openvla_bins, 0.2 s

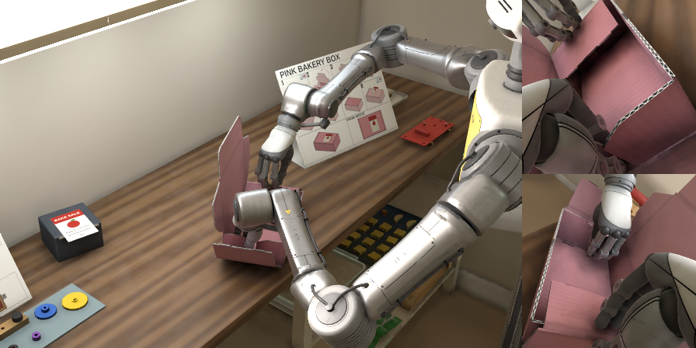R 39 24 1848, -8 89 45, -57 33 -75, 16, tips 16 33 133, 24 59 133, 7 71 135, -11 66 131. L -37 189 1705, -21 82 53, -8 52 -85, 0, tips 17 -40 134, 24 -52 135, 7 -53 133, -11 -54 131. Base. Camera 1063, 2 -86 -52

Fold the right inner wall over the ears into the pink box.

127 126 128 130 98 107 72 128 125 129 128 134 129 128 129 128 128 128 128 128 128 128 128 128 128 0 128 128 128 128 128 128 128 128 128 128 128 128 128 128 128
